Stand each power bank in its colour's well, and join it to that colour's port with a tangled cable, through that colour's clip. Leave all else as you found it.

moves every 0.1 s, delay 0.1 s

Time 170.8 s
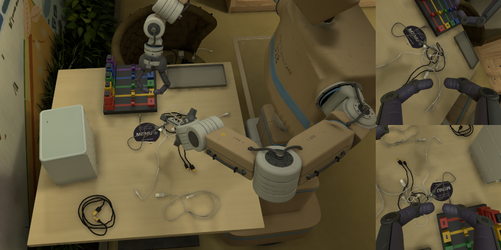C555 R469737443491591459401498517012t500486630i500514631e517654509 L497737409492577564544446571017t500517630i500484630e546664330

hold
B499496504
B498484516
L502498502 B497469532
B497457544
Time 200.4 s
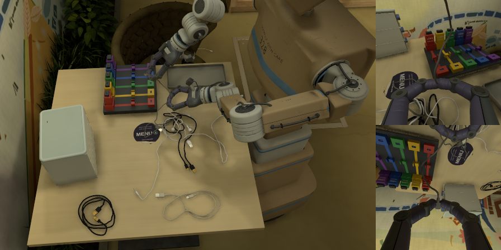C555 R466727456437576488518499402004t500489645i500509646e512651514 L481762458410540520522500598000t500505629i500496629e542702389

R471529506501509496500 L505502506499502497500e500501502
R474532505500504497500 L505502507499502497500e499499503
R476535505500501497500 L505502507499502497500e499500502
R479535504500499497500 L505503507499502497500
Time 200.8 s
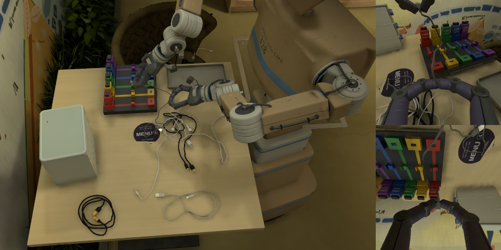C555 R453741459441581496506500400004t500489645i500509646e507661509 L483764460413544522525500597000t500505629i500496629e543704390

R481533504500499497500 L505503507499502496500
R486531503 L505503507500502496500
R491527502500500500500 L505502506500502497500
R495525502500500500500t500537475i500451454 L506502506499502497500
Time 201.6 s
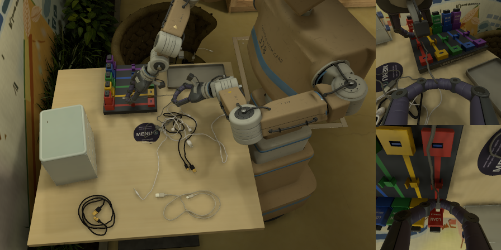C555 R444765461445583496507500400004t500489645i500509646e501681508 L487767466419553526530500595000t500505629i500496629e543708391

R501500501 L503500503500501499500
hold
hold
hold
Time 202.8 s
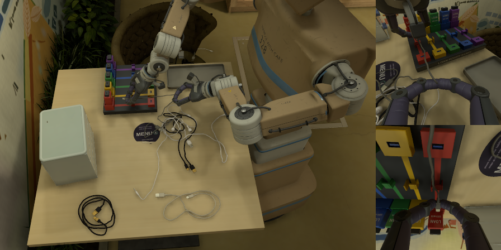C555 R444765461444583496507500400004t500489645i500509646e501682508 L488768467420554526531500595000t500505629i500496629e543708392

hold
hold
hold
hold
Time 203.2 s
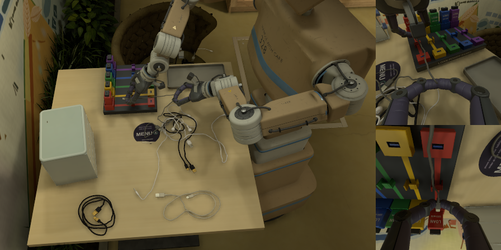C555 R444765461444583496507500400004t500489645i500509646e501682508 L488768467420554526531500595000t500505629i500496629e543708392

hold
hold
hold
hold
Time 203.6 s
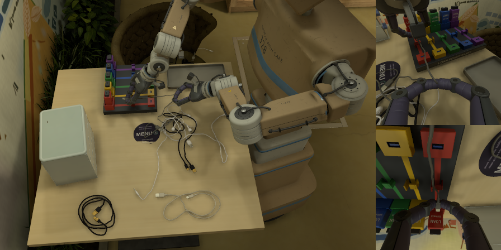C555 R444765461444583496507500400004t500489645i500509646e501682508 L488768467420554526531500595000t500505629i500496629e543708392

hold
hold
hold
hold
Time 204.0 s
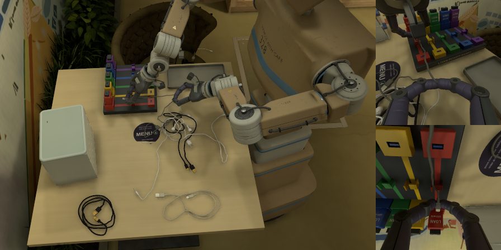C555 R444765461444583496507500400004t500489645i500509646e501682508 L488768467420554526531500595000t500505629i500496629e543708392

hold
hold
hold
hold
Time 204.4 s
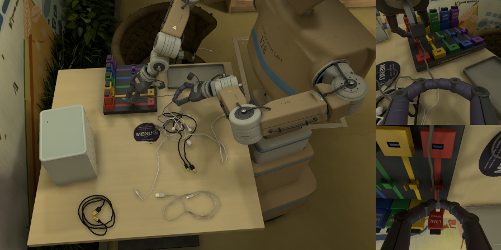C555 R444765461444583496507500400004t500489645i500509646e501682508 L488768467420554526531500595000t500505629i500496629e543708392

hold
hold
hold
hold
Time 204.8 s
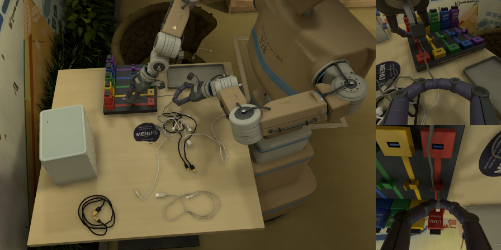C555 R444765461444583496507500400004t500489645i500509646e501682508 L488768467420554526531500595000t500505629i500496629e543708392

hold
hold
Ri500451453
hold
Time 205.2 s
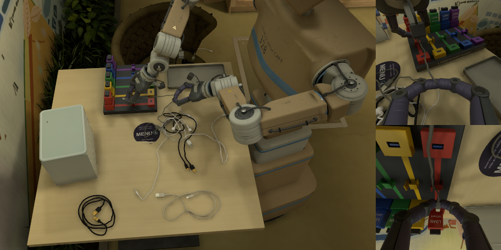C555 R444765461444583496507500400004t500489645i500509646e501682508 L488768467420554526531500595000t500505629i500496629e543708392

hold
hold
hold
hold
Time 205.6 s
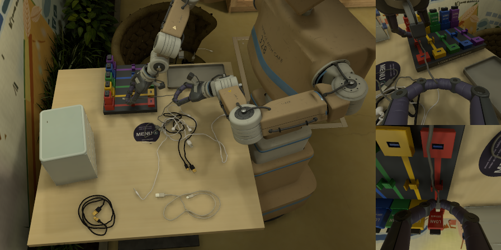C555 R444765461444583496507500400003t500489645i500509646e501682508 L488768467420554526531500595000t500505629i500496629e543708392

hold
L502499500
L504499500
L506498500
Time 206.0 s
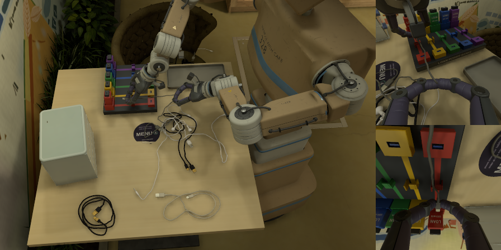C555 R444765461444583496507500400003t500489645i500509646e501682508 L488768467420554526531500595000t500505629i500496629e543708392

L506498501
L506499501
L507499501
L507499500
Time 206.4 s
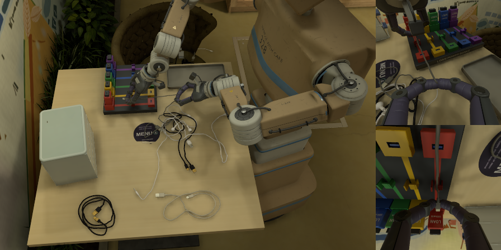C555 R444765461444583496507500400003t500489645i500509646e501682508 L490768467420554526531500595000t500505629i500496629e543709392

L507498501
L499498500
hold
hold
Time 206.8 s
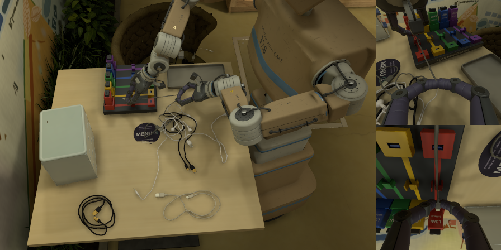C555 R444765461444583496507500400003t500489645i500509646e501682508 L490768467420554526531500595000t500505629i500496629e543709391

R502499500
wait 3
L502499501
L503499501
L504499500
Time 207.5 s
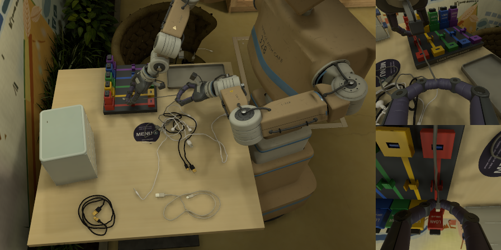C555 R444765461444583496507500400003t500489645i500509646e501682508 L490768467420554526531500595000t500505629i500496629e543709391

L504498500
L504498501
hold
hold
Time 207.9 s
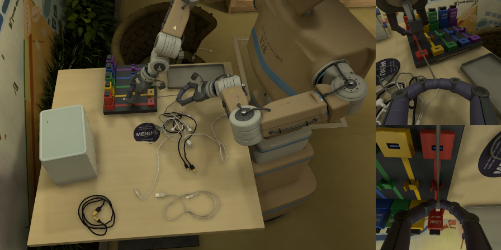C555 R444765461444583496507500400003t500489645i500509646e501682508 L491768467420554526531500595000t500505629i500496629e544710391

hold
R497500501499501502500 L498499500
R493503502499502504500 L494499500
R491504502499502505500 L492499500
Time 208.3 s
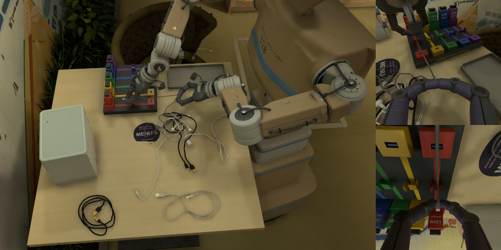C555 R443766461443582496506499400003t500489645i500509646e501683508 L490768467420554526531500595000t500505629i500496629e543709392

R492504502499502505500 L493499500
R496504502 L496499501
R499503503 L500500502
R500501504499500501500 L502500502
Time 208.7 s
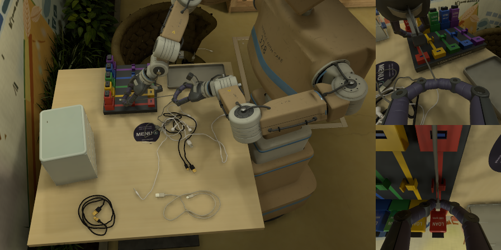C555 R440768462439579497504499400003t500489645i500509646e501685508 L487769467420554526531500595000t500505629i500496629e543708393

R500501504 L502499502
R500501502t500536476i500451452
R501502501
R501503500 L501498500
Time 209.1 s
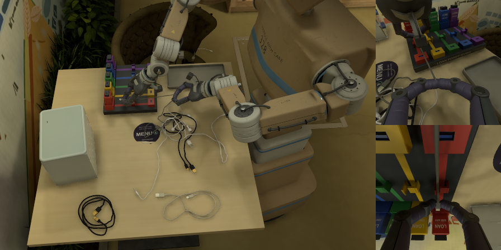C555 R440769463439579496504498400003t500489645i500509645e500686509 L487769468420554526531500595000t500505629i500496629e543708393

R501504500
R501504500 L501498499
R501504500
R500503500 L502498498
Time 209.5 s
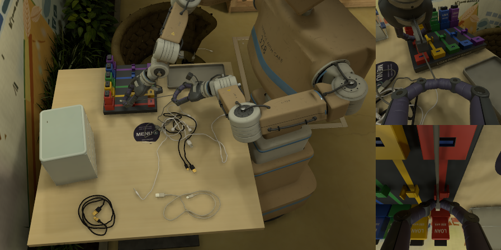C555 R440771463439579496504498400003t500489646i500509645e500687509 L487769468420554526531500595000t500505629i500496629e543708393

R501501500 L502498498
R501500500 L502498498
R501500499 L502498497
R501500497 L502498496
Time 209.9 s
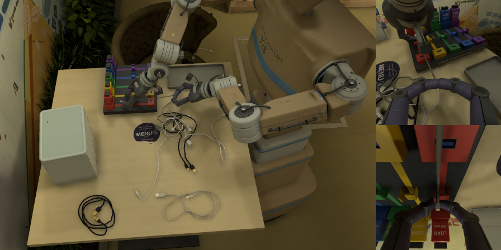C555 R440772463438579496504498400003t500489646i500509645e500688508 L487769467420554526531500595000t500505629i500496629e543708393

R502500496 L502498494
R502500495 L503497492
R502500495 L503497492
L502498495
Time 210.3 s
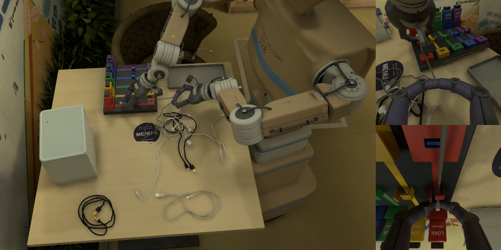C555 R440772461438579496504498400003t500489646i500509645e501689507 L487768464420554526531500595000t500505629i500496629e543707390

R501500499 L502498498
hold
hold
hold
hold
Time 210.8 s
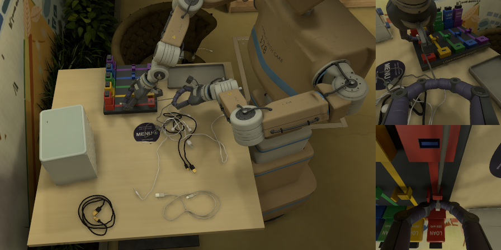C555 R440772460438579496503498400003t500489645i500509645e501689506 L487768463420554526531500595000t500505629i500496629e543706389

Lt500487489i500523481
Lt500501497i500503495
Lt500512501i500488501
Lt500513501i500485501
Lt500514503i500484501
Lt500505501i500489500
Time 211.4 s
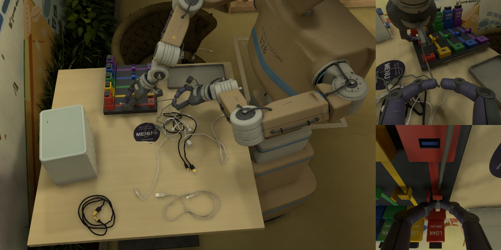C555 R440772460438579496503498400003t500489645i500509645e501689506 L487768463420554526531500595011t500515629i500487630e543706389

Li500497500
Lt500498500i500502501
hold
hold
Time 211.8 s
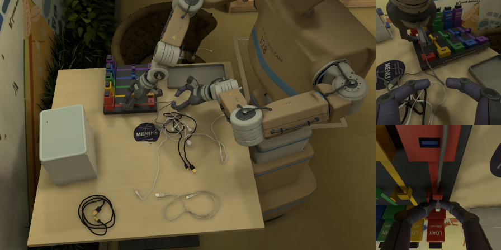C555 R440772460438579496503498400003t500489646i500509645e501689506 L487768463420554526531500595024t500520630i500479630e543706389

L502498500
L503496500
L505492499
L506489498
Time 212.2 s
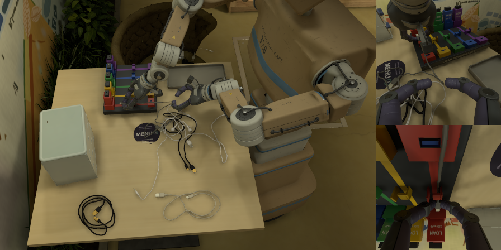C555 R440772460438579496503498400003t500489646i500509645e501689506 L488768463420554526531500595020t500519630i500482631e543706389

L507488498
L506490498
L504494499
hold
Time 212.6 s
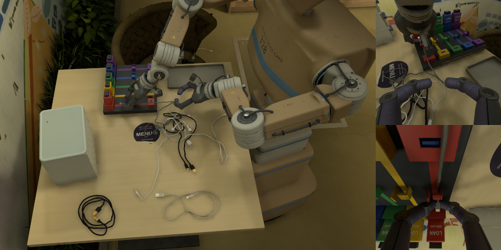C555 R440772460438579496503498400003t500489646i500509645e501689506 L490764462420554526531500595020t500519630i500482631e544706387

L501498501
hold
hold
hold
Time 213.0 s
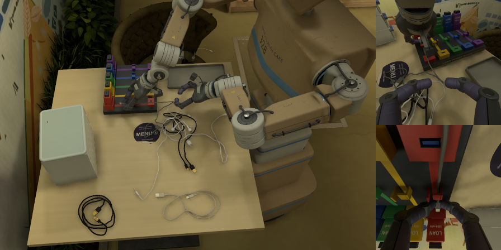C555 R440772460438579496503498400003t500489646i500509645e501689506 L490763462420554526531500595020t500519630i500482631e544706387

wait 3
R502498500500500502500 L505495499t500501500i500501500
R502496499500500505500 L509489498t500498499i500505498
R502492498499500508500 L514483496500500499500t500501500i500501500
R501487498499500510500 L518478493499500497500t500496498i500506497
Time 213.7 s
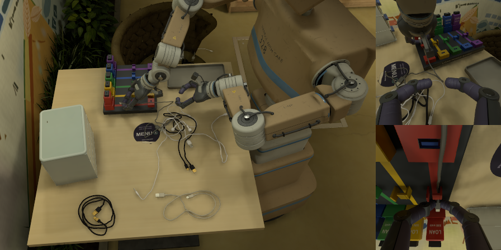C555 R440772460436576497503498400003t500489646i500509645e501689506 L492761461420554526531500595019t500519630i500483631e544707386

R500484499499500510500e500501500 L518476485498501492500t500499500i500499500
R499482500499500510500 L514478476496501486500i500498501e496473494
R498479500499500513500 L509482465494501479500t500501501e500451482
R498475499499500515500 L507485459492502473500e506441476
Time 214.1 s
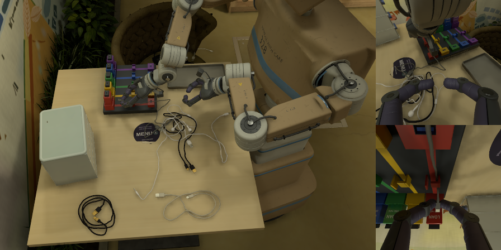C555 R439766459425566496504498400003t500489646i500509645e501688506 L499753455428564526533499594015t500517629i500485630e544704384

R498472499498500516500 L506486458493502471500e510445479
R496470500498500516500 L505487462494502472500e511453486
R494469500499500512500 L503489472496502479500e508466495
R493468499500500508500 L502492482497502486500e504479501
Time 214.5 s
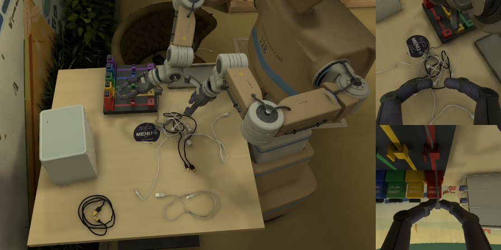C555 R437753459412547494505497400003t500489646i500509645e502685505 L501748437459589519535496594018t500517630i500483631e548681375

R492465499500501506500 L501495490e502487502
R493466499499501504500 L501498498499500498500
R493468499497501503500
R493471500494502502500
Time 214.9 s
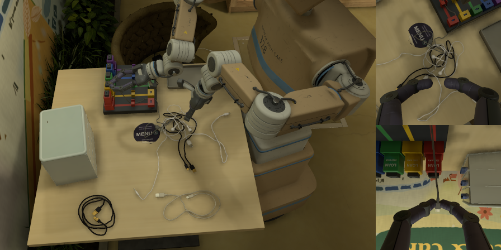C555 R433740458408538495504497400003t500489646i500509645e503679505 L502747432471594518536494593018t500517630i500483631e549675375

R494480501486505501500
R496489502478508500500
R497496502471511500500
R498500503466513499500
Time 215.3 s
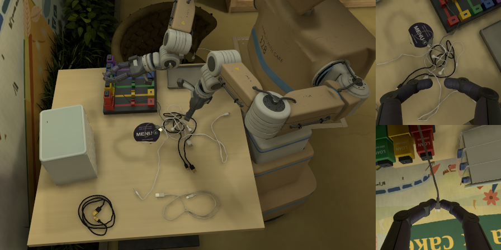C555 R430731458407535494497477403003t500489646i500509645e502677508 L502747432471594517536494593018t500517630i500483631e549675375

R499502503464513499500e494515507
R499503503464512499500
R500503502464512498500
R499503502463512498500
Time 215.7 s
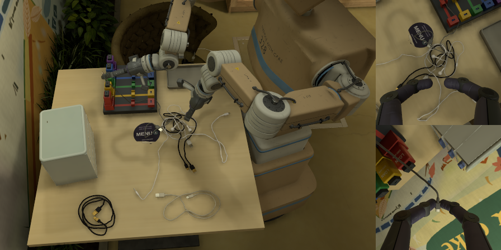C555 R429732459406533494480432430003t500489646i500509645e499683512 L502747432471594517536494593018t500517630i500483631e549675375

R500503501464511499500
R501504501464511499500e494525516
R501504501464511498500e494533522
R500504502463511498500e496532523
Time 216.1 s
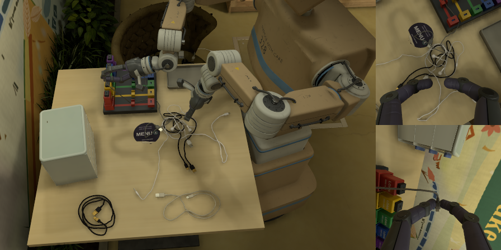C555 R428734459405531494471406480003t500489646i500509645e497692518 L501747432471594517536494593018t500517630i500483631e549675375

R500503503464511499500e498527520
R501502502464510499500
R501503501464510499500e501517513
R501504500463510499500e502518511
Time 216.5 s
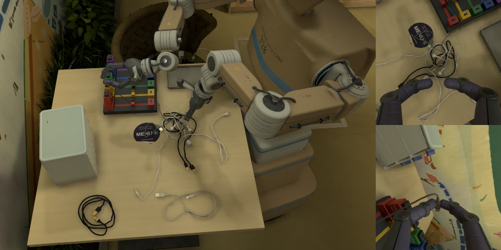C555 R427736460405530494470412537003t500489646i500509645e496705526 L501747432471594517536494593018t500517630i500483631e549675375

R501503500464509499500e503516507
R500503501463510499500t500539472i500452457
R500503501463510499500e505516499
R500503500463509499500 L502499500
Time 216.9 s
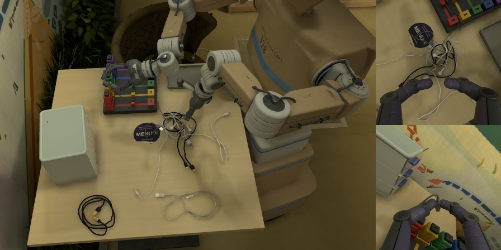C555 R427739461404528494479446582003t500489645i500509645e497712530 L501747432471594517536494593018t500517630i500483631e549675375

R500505501467508499500e509522494
R500507501472507499500e512525490
R500511501480506500500e512522490
R500513501489503500500
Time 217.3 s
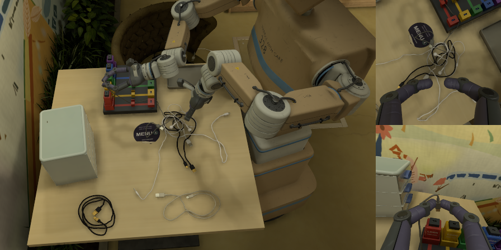C555 R427741461404526492489488599003t500489645i500509646e500721529 L502747432471594517536494593018t500517630i500483631e549675375

R501511501
R501507500
R502503500500500501500
hold
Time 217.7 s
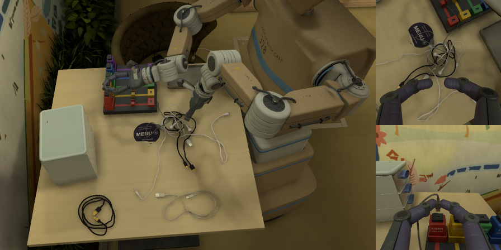C555 R426747461404525492493503600003t500489645i500509646e502725527 L502747432471594517536494593018t500517630i500483631e549675375

hold
hold
R501501500500501500500
R500504500
R501505500499501500500e506508493
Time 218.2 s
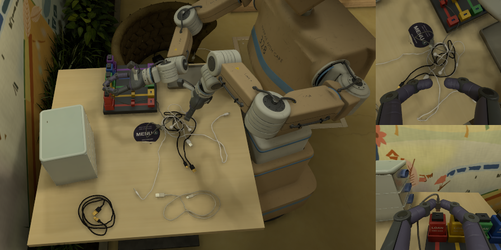C555 R426748461403525493494503600003t500489645i500509646e503726526 L502747432471594517536494593018t500517630i500483631e549675375

R501504500499501500500e507509492
R502502500500501500500
hold
hold
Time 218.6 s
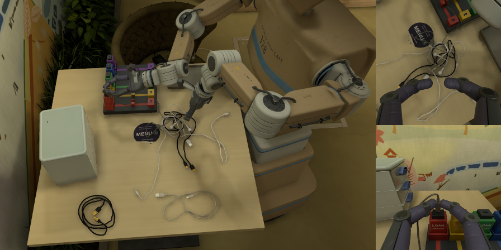C555 R426750461403525494495504600003t500489645i500509646e505728524 L502747432471594517536494593018t500517630i500483631e549675375

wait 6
R502499500
R502500500
R501501500
R501501500
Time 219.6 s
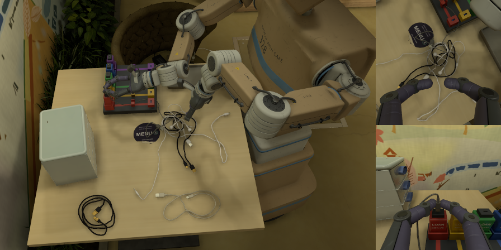C555 R426751461403525495495504600003t500489645i500509646e505728524 L502747432471594517536494593018t500517630i500483631e549675375

hold
R502501500
R501502500
R501502501
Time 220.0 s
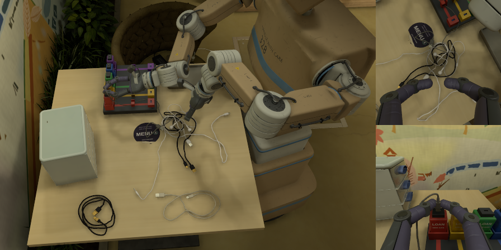C555 R426751461403525494495504600003t500489645i500509646e505728524 L502747432471594517536494593018t500517630i500483631e549675375

R502503501
R502504501
R501499500500500500500
hold
